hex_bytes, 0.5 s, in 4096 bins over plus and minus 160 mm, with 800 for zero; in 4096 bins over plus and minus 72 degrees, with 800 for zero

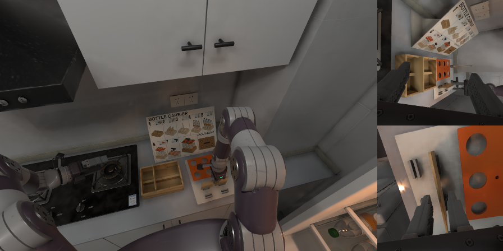R 140 842 407, 0 100 -1, -27 1 96, 26. L -389 666 392, 66 43 62, 58 -82 -5, 94. Base. Head -16 47. Camera 1747, 0 73 69, 100 0 0

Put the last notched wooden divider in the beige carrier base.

7E380CA687F88027F3B8F8007FD7FC800800800000800800800800800
